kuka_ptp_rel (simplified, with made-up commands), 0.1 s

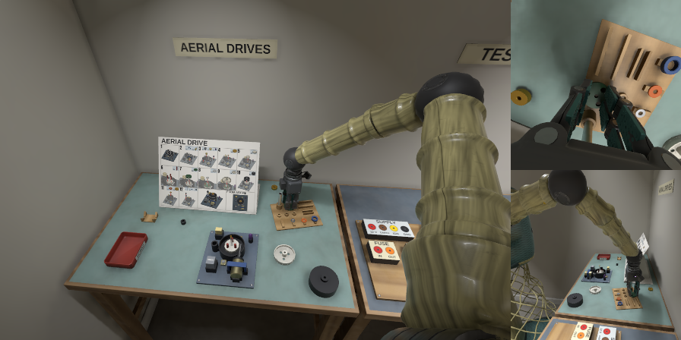R joints 111 53 27 93 -75 -46 -45, 711 -510 850, -1 0 -100, -95 33 1, 26. Torso joints 775. Base. Head -28 39. Camera 125 -40 1634, 69 -36 -63, -46 -89 0

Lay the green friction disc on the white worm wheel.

PTP_REL {A1 -0.19, A2 -0.13, A3 0.17, A4 -0.45, A5 0.32, A6 -0.10, A7 -0.37}
GRIP(26.1)
